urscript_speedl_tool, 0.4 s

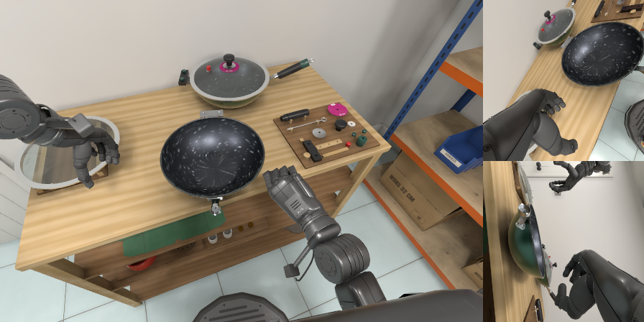R 98 489 325, 5 49 87, -77 -54 35, 5, tips 17 32 106, 18 62 108, 7 43 74, -10 40 67, -21 39 60. L -310 429 308, -4 97 -26, -17 -26 -95, 67, tips 15 -6 124, 21 -88 126, 4 -87 125, -12 -88 122, -27 -87 110. Base. Head -10 52. Camera 631, 0 79 61, 100 0 0

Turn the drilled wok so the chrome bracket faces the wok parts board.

speedl(in_tool([-0.005, 0.042, 0.007, 0.39, 0.68, 0.39]), a=5) # right
rq_move(242) # right
set_thumb([0.000, 0.000, 0.000]) # right
set_index([0.000, 0.000, 0.000]) # right
set_middle([0.000, 0.000, 0.000]) # right
set_ring([0.000, 0.000, 0.000]) # right
set_little([0.000, 0.000, 0.000]) # right
speedl(in_tool([-0.001, 0.000, 0.000, 0.00, 0.00, 0.00]), a=5) # left
rq_move(78) # left
set_thumb([0.000, 0.000, 0.000]) # left
set_index([0.000, 0.000, 0.000]) # left
set_middle([0.000, 0.000, 0.000]) # left
set_ring([0.000, 0.000, 0.000]) # left
set_little([0.000, 0.000, 0.000]) # left
set_base([0.000, 0.000, 0.000])
set_head([0.00, 0.00])
